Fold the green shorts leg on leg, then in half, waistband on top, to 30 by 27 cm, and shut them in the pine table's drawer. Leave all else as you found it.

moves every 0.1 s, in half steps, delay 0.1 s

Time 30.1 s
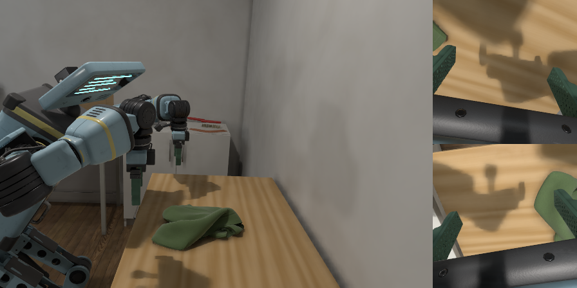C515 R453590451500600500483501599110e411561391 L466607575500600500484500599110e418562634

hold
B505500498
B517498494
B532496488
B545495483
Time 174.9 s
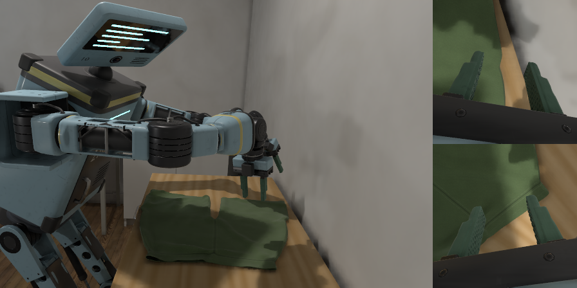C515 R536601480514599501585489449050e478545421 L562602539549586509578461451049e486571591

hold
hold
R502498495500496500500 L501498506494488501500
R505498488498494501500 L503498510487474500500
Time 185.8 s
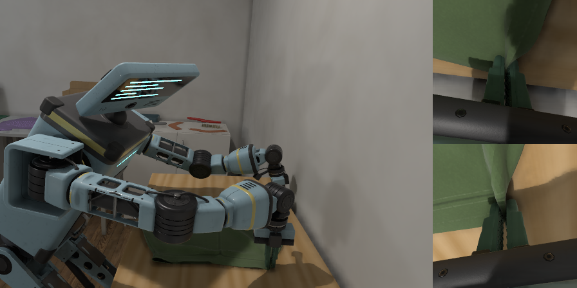C515 R549644457501600501600499497006e483587417 L578644564524597498505501600003e492610578

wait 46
R501502497 L499488503502500499500
R499492498 L498468501503500496500
R497486499499502498500 L496454500502500495500
R496480500 L493450499502500495500
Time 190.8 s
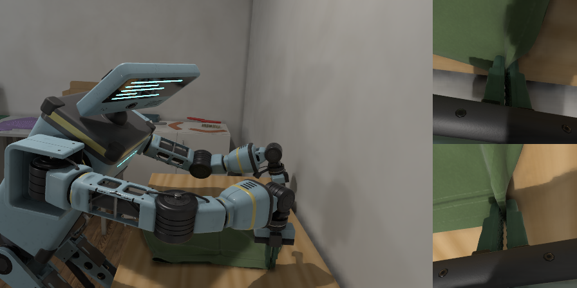C515 R549643457501600500600500497006e483587417 L578641564525597499505500600003e492610579

R496478500499500498500 L491452500500500496500
R496480500499500498500 L491454500500500496500
R496482500500500496500 L488454499499500494500
R496480500 L486454498501500493500
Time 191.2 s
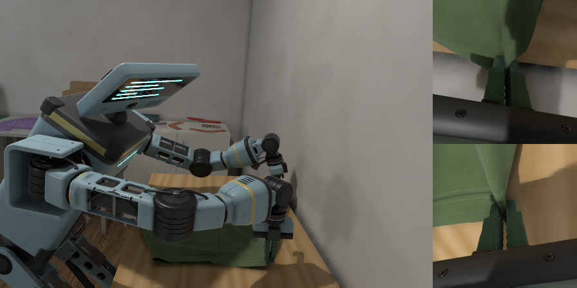C515 R548639457502600500600498496006e482585415 L576631564529596499505499600003e492609581

R496480500501500497500 L481454498502500495500
R495480503501500497500 L479454499500500496500
R494480501 L478458500499500494500
R494480501499500498490 L476458501499500494500
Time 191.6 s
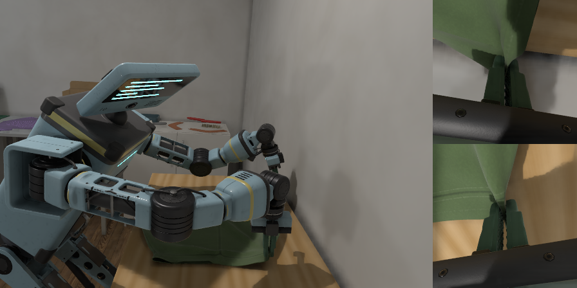C515 R547634458505600500600495497006e481583412 L572620563534594499505499600003e492609583

R494482501500500496500 L476460501499500494500
R492482502 L475460499499500494500
R492482502501502497500 L473464500502500495500e497496520
R492482502 L473466500502500495500e496490531
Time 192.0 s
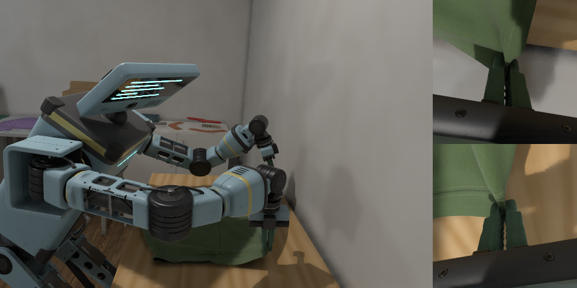C515 R545630458508600500600492497005e481581410 L567611563539592498505500600003e491610585

R491482500498500496500 L473466500499500494500e495484539
R491482500 L470466499499500494500e493478544
R491484500501500497500 L469468500500500496500e492476547
R490484503501500497500 L467470501500500496500e492476545
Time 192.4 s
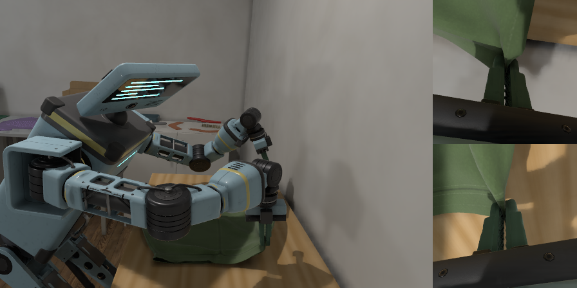C515 R543626458510600500599490496005e480579408 L561603563543590499505499600003e489607593

R490484503500500496500 L464470500499500494500e489476544
R487482502500500496500 L462470501499500494500e488476542
R487484500501500497500 L461472502498500496500e488476538
R487486502501500497500 L460474500498500496500e487476536
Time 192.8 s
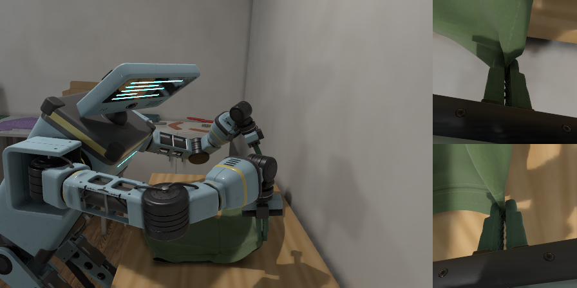C515 R541622458513599500599487496005e479578405 L553597563548588499505499600003e487602603

R487486502501500497500 L457474500499500494500e485478537
R485488501500500496500 L455478500499500494500e484478535
R485486501 L455478500500500496500e485478532
R485486501501500497500 L458480501500500496500e484478531
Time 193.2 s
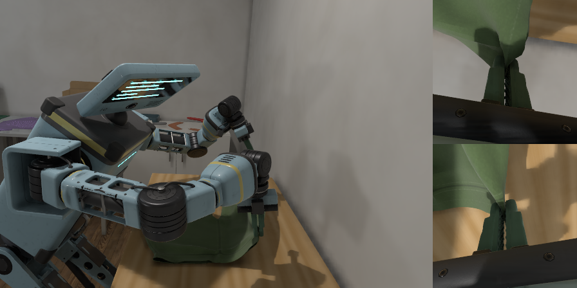C515 R538619459515599501599485496005e477577402 L543592563551586498505499600003e484597611

L474490502e489486519
R497498499
L500500500
hold
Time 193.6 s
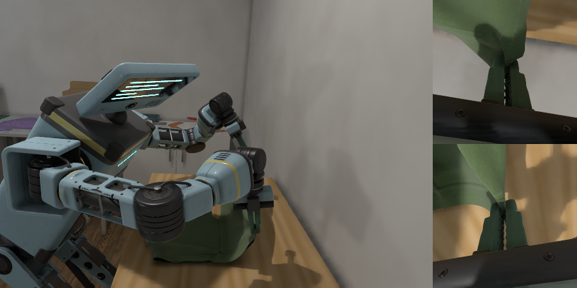C515 R536617459517599501599483496005e477576401 L537589563553585498505499600003e481594615

hold
hold
hold
hold
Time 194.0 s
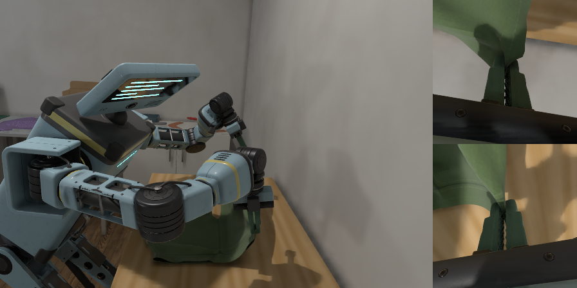C515 R536618459516599501599484496005e477576401 L537589563553585498505499600003e481594615

hold
hold
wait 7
B499500500
B491500500
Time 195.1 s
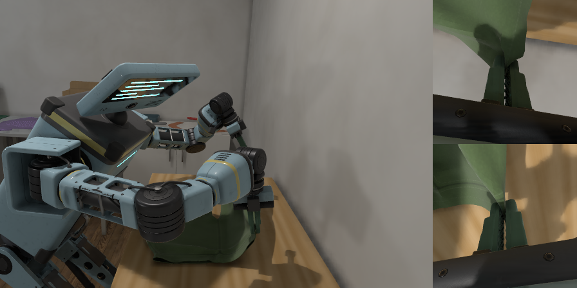C515 R536618459516599501599484496005e477576401 L537589563553585498505499600003e481594615

B478498500
R494496501499500498500 L494496501 B465497500
B453496499
B445496499
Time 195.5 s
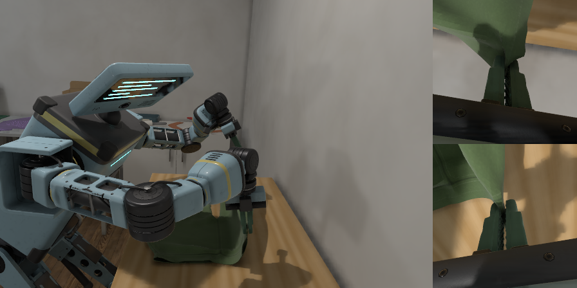C515 R528618459516599501599484496005e468576401 L529589563552585498505500600003e473594615

B441495500
B441495500
B444495500
B451496500
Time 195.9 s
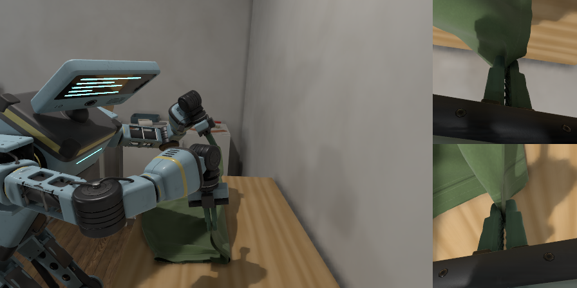C515 R502617460517599501599483496005e443576402 L503589564553585498505499600003e448594616

B461497500
B474498499
B488499499
hold
